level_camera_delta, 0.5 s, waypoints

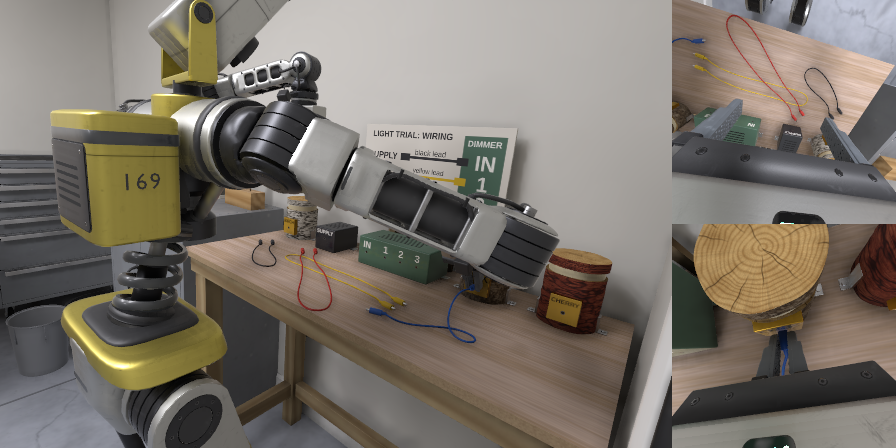R 341 303 801, 36 84 40, 74 0 -67, 12. L -83 46 936, 0 100 0, -76 0 65, 110. Base. Camera 352, 2 22 97, 100 -7 0

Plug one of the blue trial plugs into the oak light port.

R500499500502500499520 L501501501500500500500 B500500500
